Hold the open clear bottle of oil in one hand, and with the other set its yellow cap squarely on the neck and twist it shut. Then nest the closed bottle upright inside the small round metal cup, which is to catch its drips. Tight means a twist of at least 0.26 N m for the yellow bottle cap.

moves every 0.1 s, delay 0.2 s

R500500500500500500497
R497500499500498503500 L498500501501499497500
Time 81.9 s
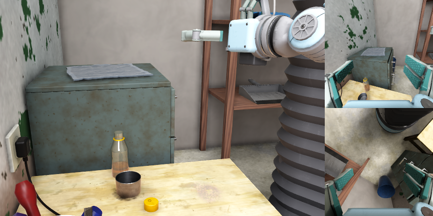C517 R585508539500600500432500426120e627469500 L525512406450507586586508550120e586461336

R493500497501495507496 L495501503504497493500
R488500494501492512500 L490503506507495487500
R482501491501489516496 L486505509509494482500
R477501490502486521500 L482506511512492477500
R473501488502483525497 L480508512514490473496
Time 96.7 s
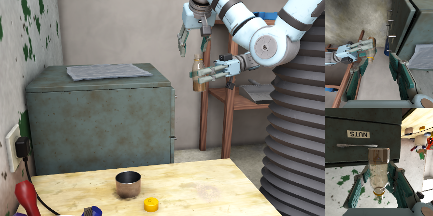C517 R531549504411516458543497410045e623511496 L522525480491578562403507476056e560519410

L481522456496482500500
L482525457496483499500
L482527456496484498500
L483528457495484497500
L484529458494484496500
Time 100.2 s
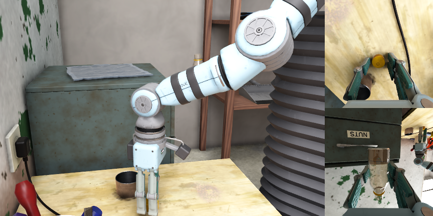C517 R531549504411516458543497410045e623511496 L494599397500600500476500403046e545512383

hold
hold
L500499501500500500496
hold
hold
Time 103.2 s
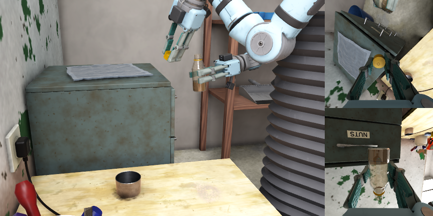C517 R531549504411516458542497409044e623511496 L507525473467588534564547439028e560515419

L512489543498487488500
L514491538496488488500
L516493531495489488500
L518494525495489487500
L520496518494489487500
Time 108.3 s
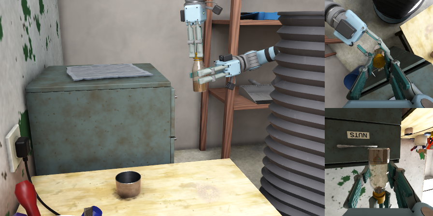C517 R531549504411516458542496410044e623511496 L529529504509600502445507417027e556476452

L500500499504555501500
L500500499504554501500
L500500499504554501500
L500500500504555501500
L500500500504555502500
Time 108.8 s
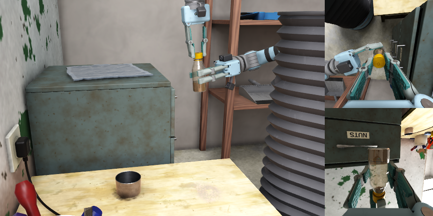C517 R531549504411516458542496410044e623511496 L529529504510600502401509505027e555476452

L500500499504555502500
L500500499504553501500
L500501500504554501500
L500500500504552501500
L500500500504543501500
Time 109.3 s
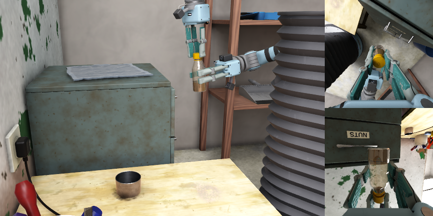C517 R531549504411515458542496409044e623511496 L529529504510600501446504584027e555475452

L500500499503532501500
L500500499502523501500
L500500500501516501500
L500500500501512501500
L500500500501509501500
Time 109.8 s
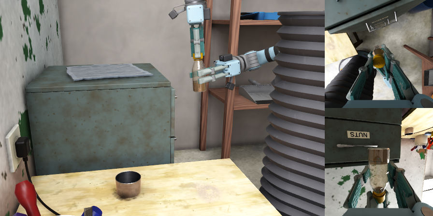C517 R531549504411516458542497409044e623511496 L529529504510600501516497599027e555475452

L500500500500505501500
hold
hold
R501499499500498499540
hold
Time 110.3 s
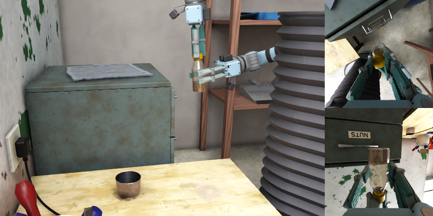C517 R531549504410515459541497409044e624512495 L529530504509600501527496596027e555475452

hold
hold
R501500500500499500500
hold
R500499500
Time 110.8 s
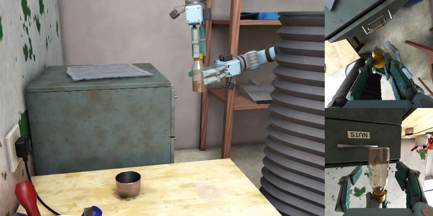C517 R531549504411516458542497409085e624511496 L529530504509600501529497596027e556475452

hold
R501499500 L500500499501500500500
R506499502 L499501498503500499500
R512498505 L497502496506498499500
R518497508 L496504492509497499500
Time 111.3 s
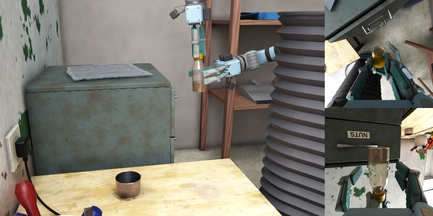C517 R532549505411516458542497409085e625512496 L529530504509600502529496596027e556478452

R522496510 L495506489511496498500
R519496509 L495507485513495498500
R514497506 L497508480515494498500
R508498503 L499508474516494498500
L501507469516494497500
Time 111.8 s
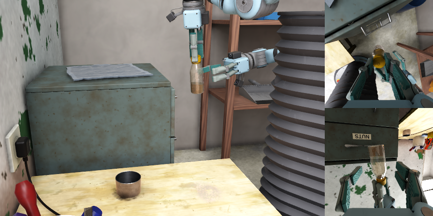C517 R541548509411516458542497409085e634517495 L527532499510597524522475594027e559499440

L505506463514493498500
L508506456513493498500
L509507451510493499500
L509508451505493500500
L506508450501492501500
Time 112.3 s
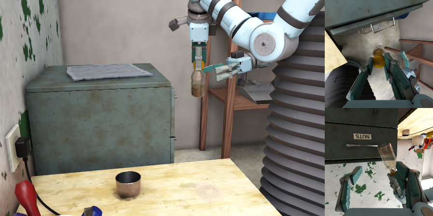C517 R542547510411516458542497410085e634517495 L529535478506586551509448585027e564520411

L501508450498492501500
L494509450495492501500
L487510451492492500500
L477510455490492500500
L468509460489493501500
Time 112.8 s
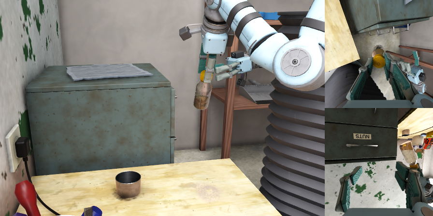C517 R542547510411516458542497410085e634517495 L531539454496585552499448585027e563522384

L462509465488493501500
L458508468488492500500
L456508471489493499500
L456508473489493499500
L456509474488493499500
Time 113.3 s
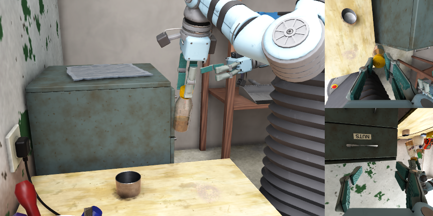C517 R542547510411516458542497409085e634517495 L511544431492595531485468594027e548510368

L455510475488494498500
L458511478488494498500
L461512480488494497500
L470512483490495497500
L479511489492496499500
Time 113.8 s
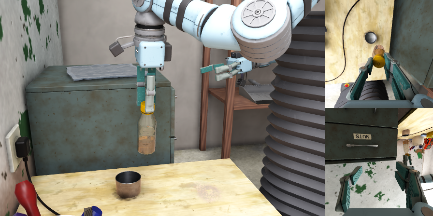C517 R542547510411516458542497409085e634517495 L488551418497599510474489596027e537505381

L488509493494497500500
L495507498
L498506500
L500505500
L500503500
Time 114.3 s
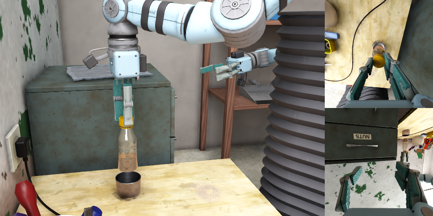C517 R542547510411516458542497409085e634517495 L480556413500600500469500595027e534502387

hold
hold
L501506501
L501512502
L501515501
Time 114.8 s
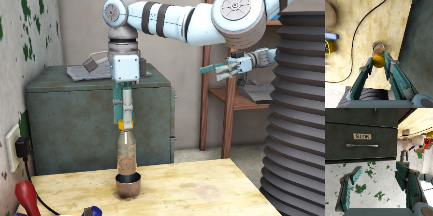C517 R542547510411516458542497409085e634517495 L480557413500600500469500595027e534502388

L500516500
L500516500
L500515501
L500512500
L500508500
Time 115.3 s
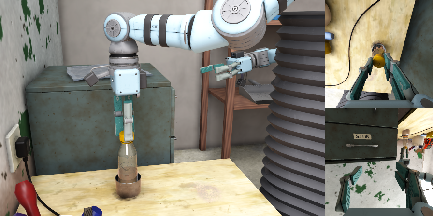C517 R542547510411516458542497409085e634517495 L480566414500600500469500595027e535503390

L500506500
L500504500
hold
hold
L500501500500500500510
